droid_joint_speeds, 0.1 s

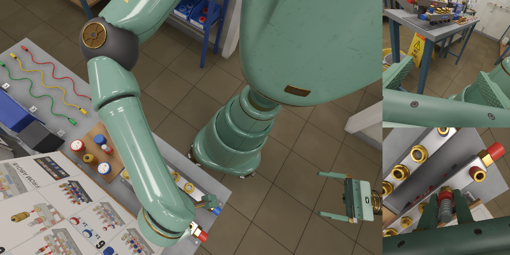R joints 64 34 -84 75 96 -89 116, 500 -226 124, 1 0 -100, 74 68 0, 26. L joints 7 30 -19 57 147 -99 92, 327 215 54, 7 -97 -21, -99 -8 6, 110. Torso joints 489. Base. Camera 485 -210 673, -38 -5 -92, -26 96 6

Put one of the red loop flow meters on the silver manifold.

[0.02, 0.00, -0.03, -0.01, 0.03, 0.02, 1.98, 1.00, 0.00, 0.00, 0.00, -0.01, 0.00, -0.01, 0.00, 0.00, 0.000, 0.000, 0.000, 0.00]
